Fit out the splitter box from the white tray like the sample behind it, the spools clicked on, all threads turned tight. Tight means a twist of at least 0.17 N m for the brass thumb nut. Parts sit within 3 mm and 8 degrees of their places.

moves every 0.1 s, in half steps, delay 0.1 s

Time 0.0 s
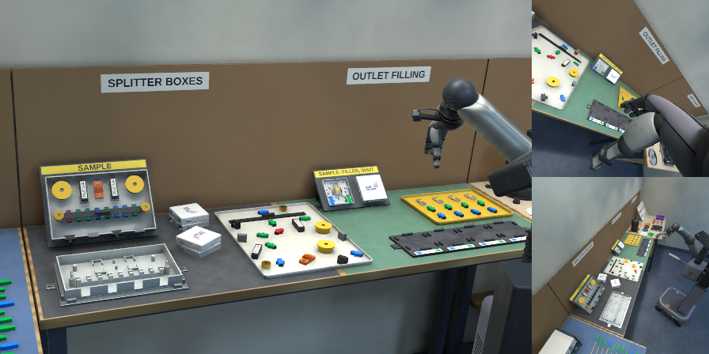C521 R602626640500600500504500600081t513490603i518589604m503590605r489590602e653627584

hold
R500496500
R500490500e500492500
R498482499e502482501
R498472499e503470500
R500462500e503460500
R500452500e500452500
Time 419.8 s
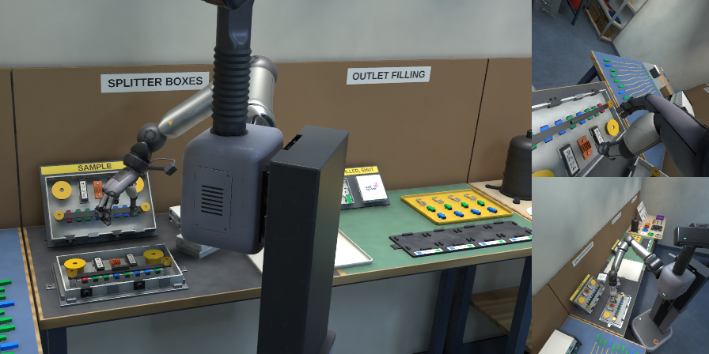C521 R421672632500600500426500433055t512506604i520573606m505573605r491534555e498589663

hold
hold
hold
hold
R500500497
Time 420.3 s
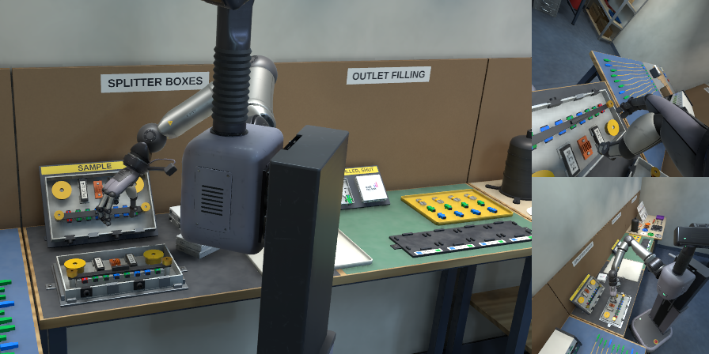C521 R421672632500600500426500433055t512506604i520573606m505573605r491534555e498589663

hold
hold
hold
hold
hold
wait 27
done
